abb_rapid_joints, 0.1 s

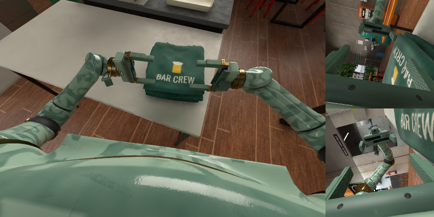R joints 43 50 -48 108 -55 55 -8, 437 -74 168, -1 100 -5, 0 -5 -100, 110. L joints 26 39 -23 109 142 -71 38, 437 93 167, 1 -100 -3, 0 3 -100, 110. Torso joints 275. Base. Head 8 66. Camera 151 9 486, 40 6 -91, 14 -99 0
T_ROB_R: MoveAbsJ [42.5,49.7,-48.3,108.2,-54.8,54.7,-8.1], vmax, fine, tool0;
T_ROB_R: g_MoveTo 110.0;
T_ROB_L: MoveAbsJ [26.4,38.7,-23.2,108.7,141.7,-71.0,38.1], vmax, fine, tool0;
T_ROB_L: g_MoveTo 110.0;
Set_torso [274.9];
Set_base [0.0,0.0,0.0];
Set_head [8.1,65.9];

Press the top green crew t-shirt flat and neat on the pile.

T_ROB_R: MoveAbsJ [44.8,48.4,-48.5,105.9,-55.1,55.7,-7.3], vmax, fine, tool0;
T_ROB_L: MoveAbsJ [29.4,37.7,-24.2,106.3,142.0,-71.7,38.9], vmax, fine, tool0;
